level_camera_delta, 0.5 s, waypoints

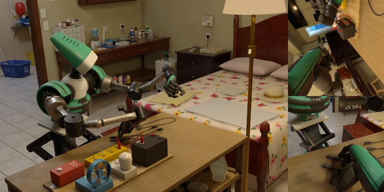R -176 782 1755, -55 83 -5, -8 0 100, 12, tips 17 28 106, 18 66 108, 6 43 74, -10 40 66, -21 39 60. L 169 588 1800, 64 42 -64, 72 -3 70, 11, tips 18 -28 106, 17 -65 108, 7 -43 74, -10 -40 66, -21 -39 60. Camera 815, -1 31 95, 100 5 0

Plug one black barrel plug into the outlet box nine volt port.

R492503498500500500501t500499500i500500500m500500500r500500500l501500499 L500500500t500501500i500499500m500500500r500500500l500500500
